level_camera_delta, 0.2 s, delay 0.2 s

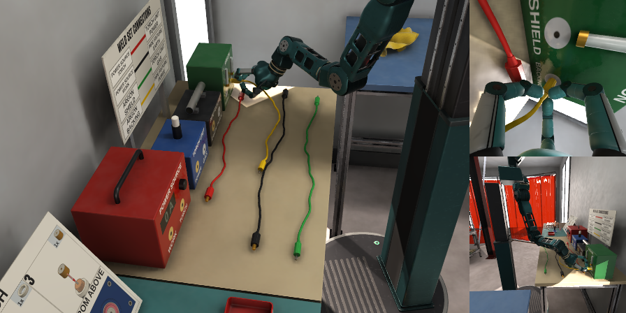R -33 891 1544, -80 39 45, -14 -86 50, 10, tips 0 -16 134, 9 5 134, -12 7 134. Base. Camera 943, -3 62 78, 100 5 0

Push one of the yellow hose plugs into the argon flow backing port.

R493499502501500500490t500502500i497498499m504498499 B500500500
